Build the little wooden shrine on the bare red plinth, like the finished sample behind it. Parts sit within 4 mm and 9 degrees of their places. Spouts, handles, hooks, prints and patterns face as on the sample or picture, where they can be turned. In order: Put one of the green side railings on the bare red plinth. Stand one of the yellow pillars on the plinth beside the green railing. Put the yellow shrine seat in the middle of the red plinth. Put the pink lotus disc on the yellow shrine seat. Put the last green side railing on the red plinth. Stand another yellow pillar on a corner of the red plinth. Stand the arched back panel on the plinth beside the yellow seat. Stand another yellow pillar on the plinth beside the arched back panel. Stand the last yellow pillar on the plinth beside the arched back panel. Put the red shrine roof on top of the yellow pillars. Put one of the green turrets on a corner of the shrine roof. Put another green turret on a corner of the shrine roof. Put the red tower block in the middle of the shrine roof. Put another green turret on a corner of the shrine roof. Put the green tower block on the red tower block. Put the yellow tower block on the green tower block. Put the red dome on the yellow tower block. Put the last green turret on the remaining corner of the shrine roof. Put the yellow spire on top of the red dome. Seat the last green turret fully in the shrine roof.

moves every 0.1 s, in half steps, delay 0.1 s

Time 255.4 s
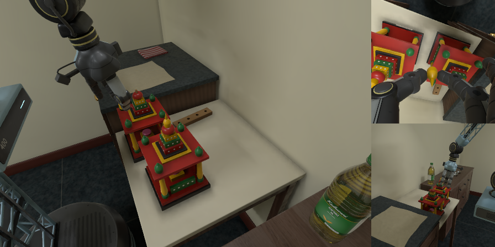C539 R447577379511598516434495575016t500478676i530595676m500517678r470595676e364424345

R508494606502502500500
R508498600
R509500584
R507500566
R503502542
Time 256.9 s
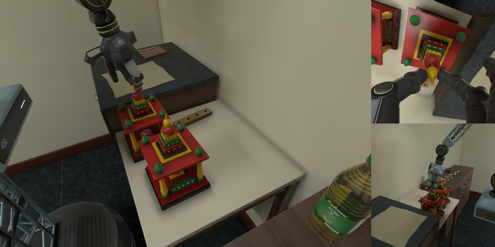C539 R449580408512598514435497576015t500478676i530596676m500516678r470596676e378427350

R500516498
hold
R500506500
hold
R500502500
Rt500510496m500485494
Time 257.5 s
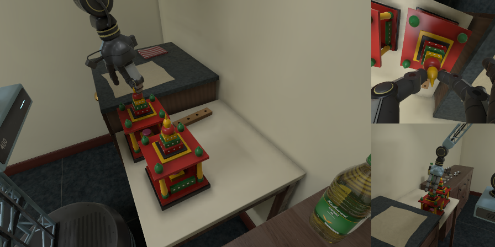C539 R449583408512598514435497576015t500479676i530595676m500516678r470595676e381428350

R500500500t500503499m500495498
Rt500499500m500501500
hold
R500500500t500499500
Rt500499500m500501500
R500496500t500497500i500502499m500503500r500502499
R500484500t500493500i500511495m500508500r500511494
R500470500i500516491m500507500r500517491
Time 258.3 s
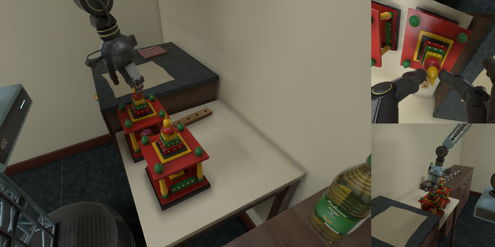C539 R450581408512598514435497576025t500474676i530598674m500522678r470598675e379427350

R500462500t500497500i500516490r500522486
R500462500i500515490r500514490
R500470500t500501500i500511493
R500480500i500508494r500505496
Ri500506495r500506495
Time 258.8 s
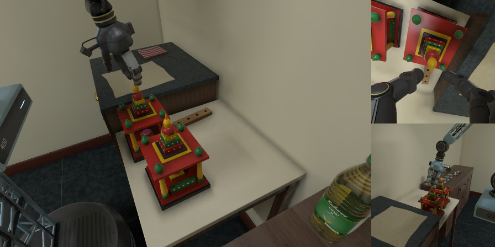C539 R449573408513598514435497576032t500471676i530620661m500526678r470615665e372425350

hold
Rr500505496
Rr500505496
hold
Rt500491504i500496504m500509503r500498502
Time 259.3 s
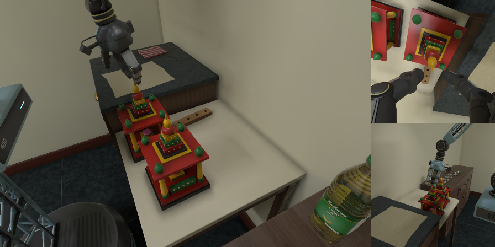C539 R449573408512598514435497576032t500471676i530624658m500526678r470621660e372425350

Rt500470507i500486511m500528506r500486510
Rt500450504i500475517m500550503r500476516
Rt500447497i500473516m500551497r500478513
Ri500480510m500532495r500481509
Rt500479494m500518495
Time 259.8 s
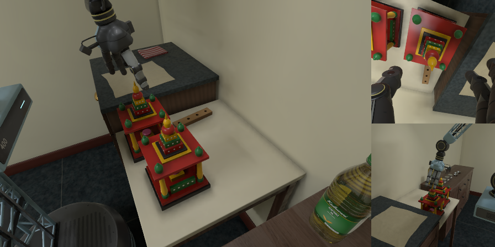C539 R449573408512598514435497576143t500417680i530595676m500583681r470596676e372425350

Rt500489496
hold
R500498500t500499498i500497500m500500499r500498500
Rt500505499i500494500m500495499r500494500
R502496500498500502500t500508500i500492500m500492500r500492500
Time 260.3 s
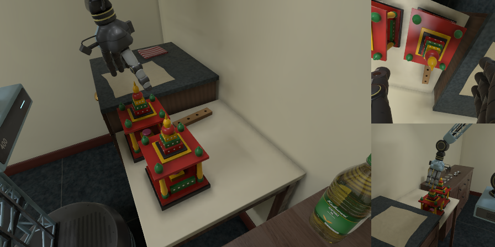C539 R449573408512598514435497576153t500410676i530588678m500587678r470588678e371425350

Rt500509500i500491500m500490500r500490500
R502498498t500510500i500490500m500490500r500490500
R502498498498500502500t500509500i500490500m500490500r500490500
R504498498t500507500i500489500m500490500r500490500
R506500500498500502500t500506500i500489500m500490500r500489500
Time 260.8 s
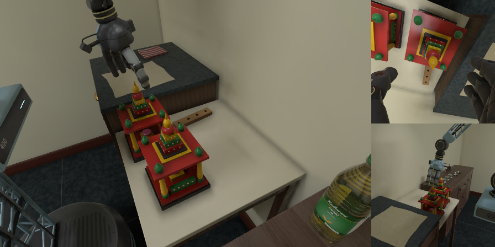C539 R450572408511599512435498576125t500424676i530572678m500572678r470572678e373426350

R506498498t500506500i500489500m500489500r500489500
R504498498498500502500t500507499i500489500m500489500r500489500
R504500498t500508499i500489500m500489500r500489500
R506500498496500504500t500509499i500489500m500489500r500489500
R506500498t500509500i500489500m500488500r500488500
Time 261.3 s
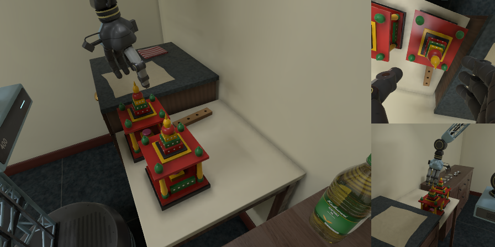C539 R452572407509599510435498576098t500434676i530555678m500555678r470555678e375426350

R506500500498500504500t500510500i500489500m500488500r500488500
R504500498496500504500t500511500i500488500m500488500r500488500
R506500498t500511500i500488500m500489500r500489500
R506500498496500502500t500510500i500488500m500489500r500489500
R506498498496500504500t500510500i500488500m500488500r500489500
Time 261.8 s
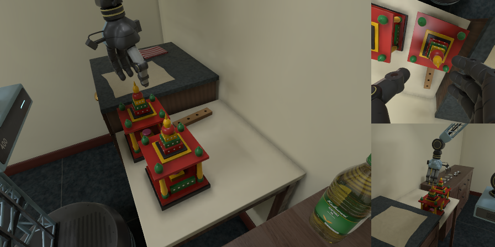C539 R453572407506600508435498576070t500447676i530539678m500539678r470539678e377427350

R506498498t500511500i500489500m500489500r500489500
R506500498498500504500t500512500i500495500m500495500r500495500
R504500498496500504500t500512500i500496500m500496500r500496500
R506500498t500512500
R506500498498500502500t500508500i500499500m500499500r500499500
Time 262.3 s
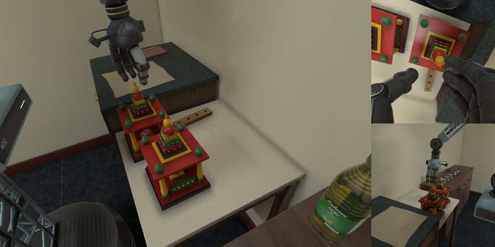C539 R454572406503600504435498576040t500464676i530527678m500527678r470527678e381428350

R504500498498500502500t500503499i500497499m500497499r500497499
R504500500498500502500t500501500i500499500m500499500r500499500
R504500500498500502500t500504500
R504500498498500502500t500504499i500499500m500499500r500499500
R506500498498500502500t500509498i500496499m500496499r500495499
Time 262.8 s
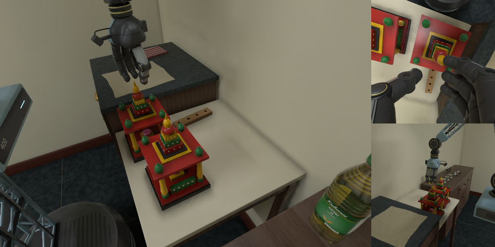C539 R456572406501600503435499576033t500470676i530526678m500526678r470526678e383429350

R506500500498500502500t500502500i500501500m500501500r500501500
R504500498498500502500i500501500r500501500
R502500498
R504500498498500502500m500501500
hold
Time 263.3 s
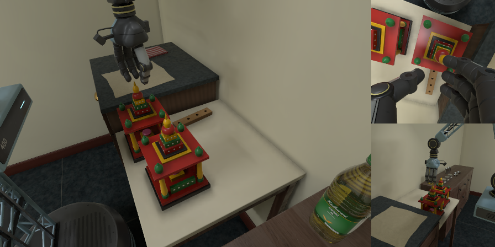C539 R457572406499600501435499576031t500472675i530525678m500526678r470525678e385429350

R504500498
R502502498
hold
R500504500
R500506500
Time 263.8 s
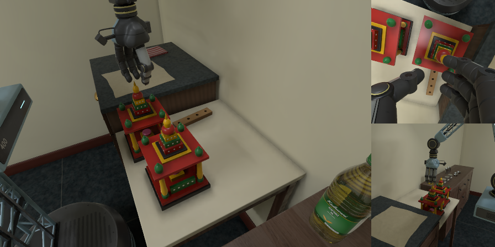C539 R457572405499600501435499576031t500472676i530525678m500526678r470525678e386430351

R500506500
R500506500
R500504500
R500504500
R500504500
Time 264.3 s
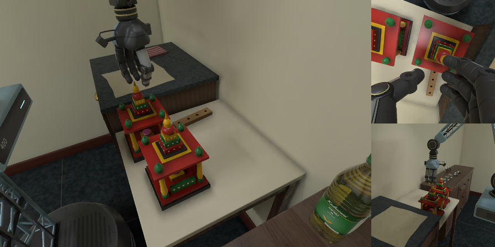C539 R457574406499600501435499576031t500472676i530525678m500526678r470525678e388430351

hold
R500502500
R500502500
R500502500
R500502500
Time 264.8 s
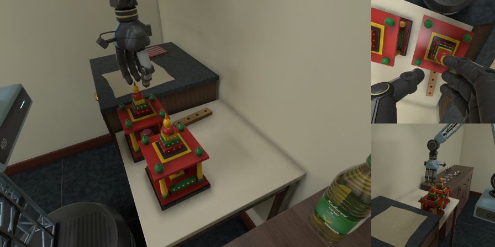C539 R457575406499600501435499576031t500472676i530525678m500526678r470525678e388430351

R500504500
R500510500
R500518498
R500524500
R500524500
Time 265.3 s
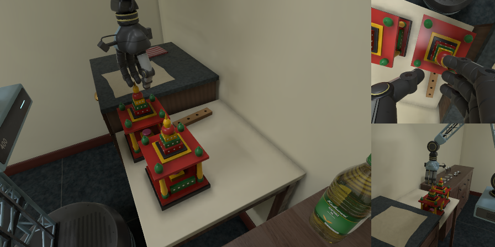C539 R457578405499600501435499576031t500472676i530525678m500526678r470525678e391431351

R500520500
R500516500i500502501
R500512500
hold
Ri500504502m500502502
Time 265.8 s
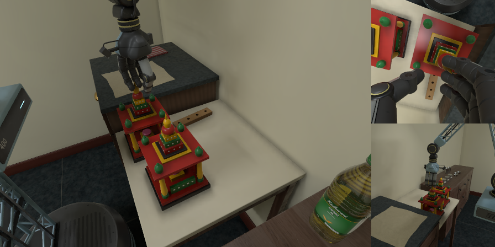C539 R457581405498600501435498576030t500472676i530523677m500524677r470525678e393432351

Ri500505502m500503502
R500504502
R500488502i500505502
R498468500i500506502m500503502
R496460498
R492468490498504500500i500500499m500500499
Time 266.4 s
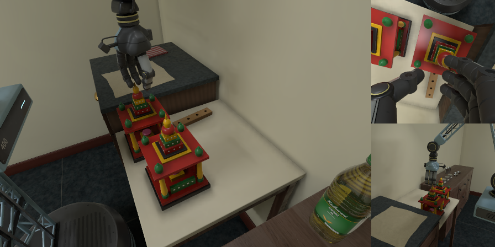C539 R457575405499600501435499576033t500472676i530529679m500528679r470525678e388430351

R480484472500512500500i500498499m500499499
R465494453500520500500i500497499m500499499
R455498441500528500500
R453502439500534500500r500501500
R455506441500538500500
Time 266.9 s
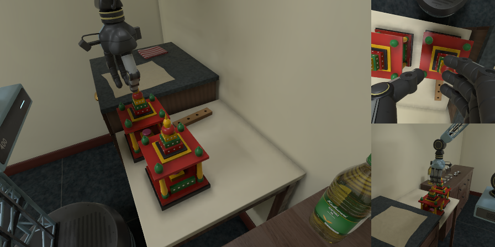C539 R448574393499600501452499588032t500472676i530526678m500526678r470526678e375426349

R457510443500538500500
R465522451500534502500
R473534462498532502500
R482552474498532502500
R488564486500532500500
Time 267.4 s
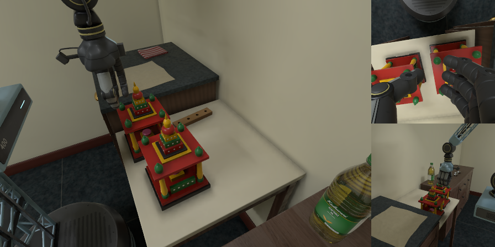C539 R440579382499600501479499598032t500472676i530526678m500526678r470526678e368425348

R496570494500528500500
R498564498500520500500
R498548500500510500500
R500532500
R500522500
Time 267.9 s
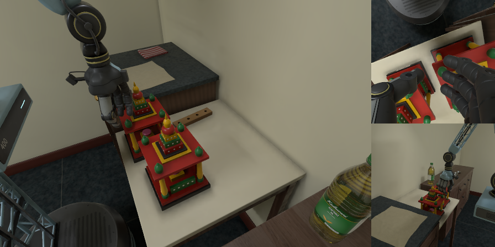C539 R439596381499600501498499600032t500472676i530526678m500526678r470526678e385429349

R500524500
R500524500
R500524500
R500520500
R500518500
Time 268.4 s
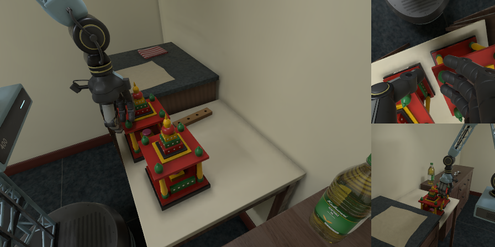C539 R439601381499600501498499600031t500472676i530526678m500526678r470526678e390431350

R500514500e516506498
Rr500501502e514506498
Rm500502502r500502502
hold
R498508496m500503502r500503502
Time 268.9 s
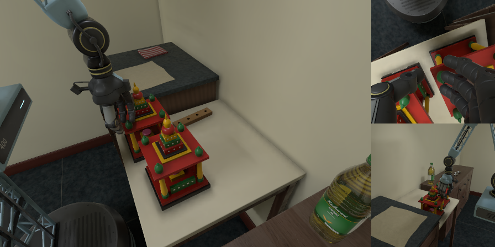C539 R439602382500600502497498600029t500472676i530526678m500524677r470524677e391431349

R500492496r500503503
R500474498m500503502r500503502
R500456500
R498448500m500499500r500499499
R498460500m500499499
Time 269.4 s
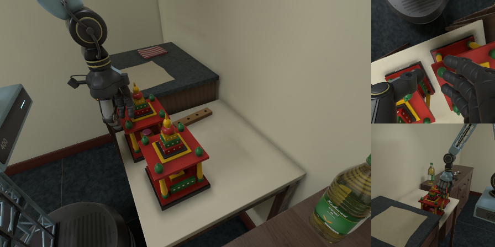C539 R439594381499600501498499600033t500472676i530526678m500527679r470527679e383428348

R500476500
R502490500
R500496500
hold
R500500500
R500498500
R500480500
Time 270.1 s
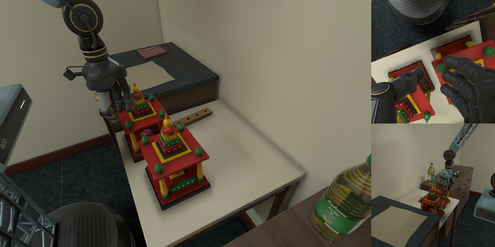C539 R439591381499600501498499600031t500472676i530526678m500526678r470526678e379427348

R496458498
R482436492
R466424485
R454420483
R450422483t500498500i500501500m500501500r500502500
